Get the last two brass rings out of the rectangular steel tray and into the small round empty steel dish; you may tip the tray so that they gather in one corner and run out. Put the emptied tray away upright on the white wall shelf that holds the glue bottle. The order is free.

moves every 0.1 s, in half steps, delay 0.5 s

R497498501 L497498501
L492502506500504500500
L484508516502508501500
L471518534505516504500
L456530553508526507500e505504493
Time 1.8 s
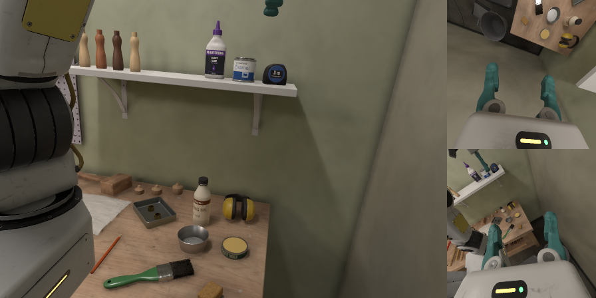C518 R508475259539534586589512455072e446508171 L518478366500600500512500599072e467459315

L446540564511534510500e520512484
L442546569511536510500e531520479
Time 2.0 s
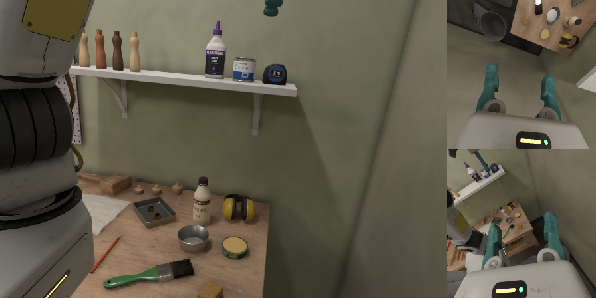C518 R508475259539534586589512455072e446508171 L517478367500600500512500599072e467459315

L442550569513536511500e538522482
L442554569514538509500e541528485
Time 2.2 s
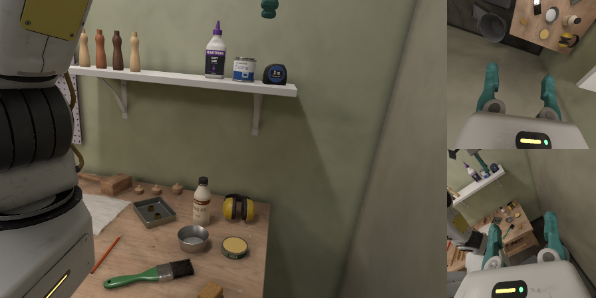C518 R508475259539534586589512455072e446508171 L515480369499600502517499599072e466459315

L442556569514538509500e546530490
L443558567513538511471e548534496
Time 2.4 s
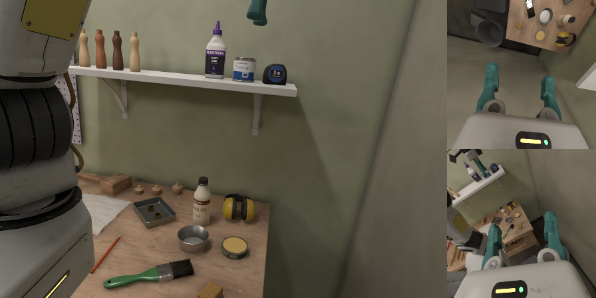C518 R508475259539534586589512455072e446508171 L510484376496600505528496596072e468460314

L443562567511536510500e552538503
L443570567512532508500e541532510
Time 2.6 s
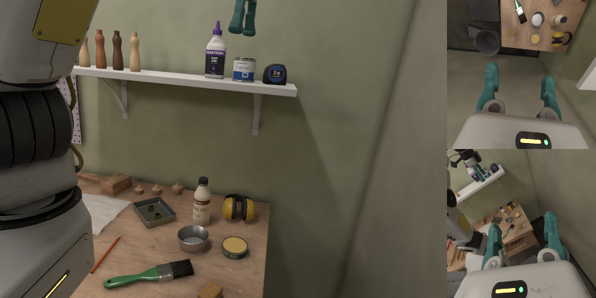C518 R508475259539534586588512455072e446508171 L505489383494599509540494591072e471462312

L443576567511528506500
L443582565511524506500
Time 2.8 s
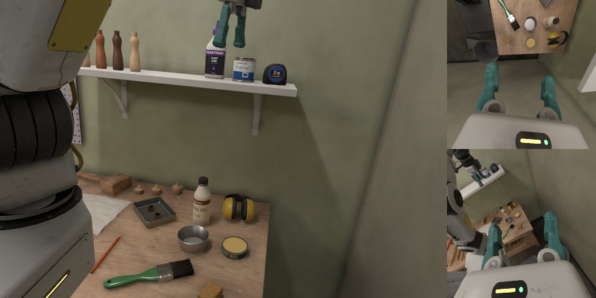C518 R508475259539534586588512455072e446508171 L499495389493599514552492585072e475465311

L442588564510524508500
L445590561510524508500
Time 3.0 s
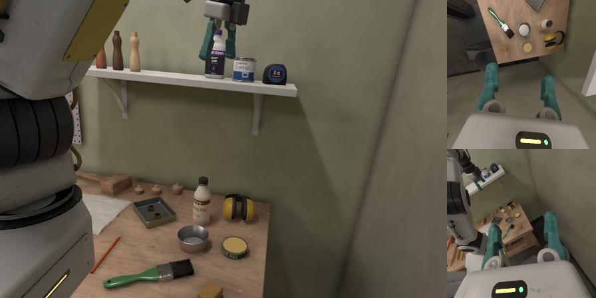C518 R508475259539534586588512455072e446508171 L494501396491598519563491577072e480468311

L449592556509524505500
L449594554509524505500e493490551
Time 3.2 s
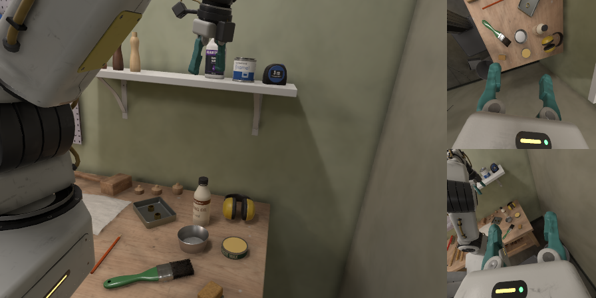C518 R508475259539534586588512455072e446508171 L489509402491597523570490570043e483470313

L453596551509526505500e488492557
L453598549511526506500e488496564
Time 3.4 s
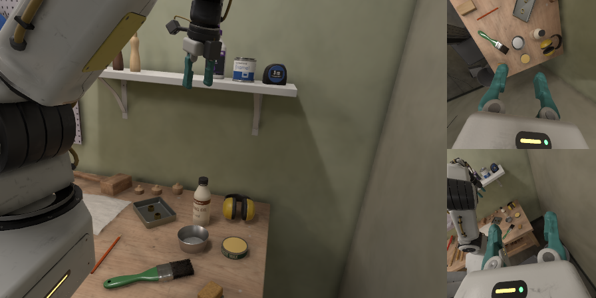C518 R508475259539534586589512455072e446508171 L483518409491596526576490564043e483469317

L454600547511524506500e488502570
L454598547511524506500
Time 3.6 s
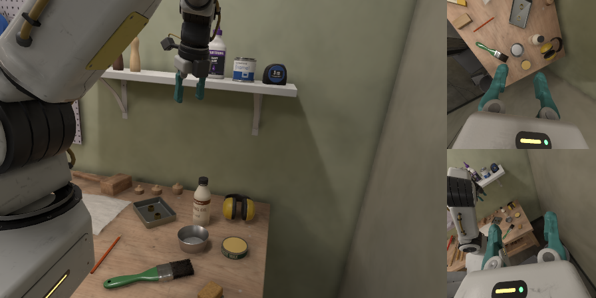C518 R508475259539534586589512455072e446508171 L478527415491595529582490557043e483469322

L454602547509524505500
L456600546509524505500
